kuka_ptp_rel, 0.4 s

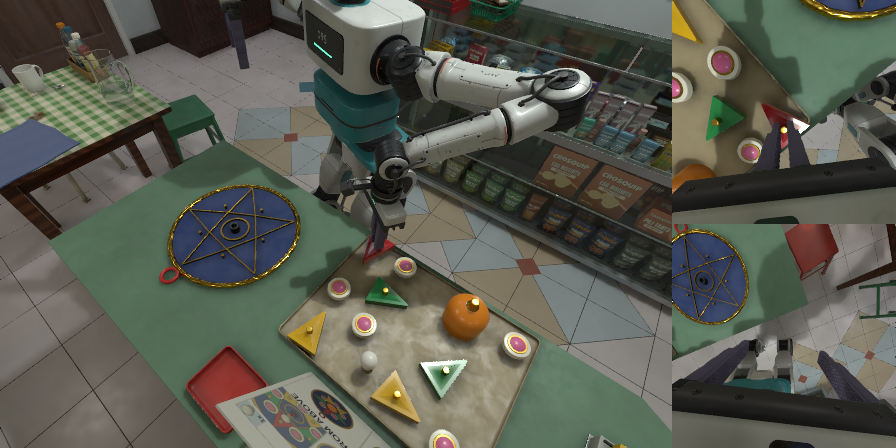R joints 121 39 -82 113 -56 104 -90, 332 -138 321, 0 0 -100, -17 -99 0, 128. L joints 57 113 -76 137 86 -70 14, 228 427 56, 0 0 -100, -22 -98 0, 12. Torso joints 355. Base. Camera 569 815 731, -32 -55 -77, -87 49 1

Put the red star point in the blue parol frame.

R: PTP_REL {A1 -0.03, A2 -0.09, A3 -0.04, A4 -0.13, A5 -0.04, A6 0.02, A7 -0.05}
L: PTP_REL {A1 2.01, A2 -11.22, A3 13.45, A4 -3.29, A5 6.27, A6 -14.20, A7 6.49}
L: GRIP(0.0)
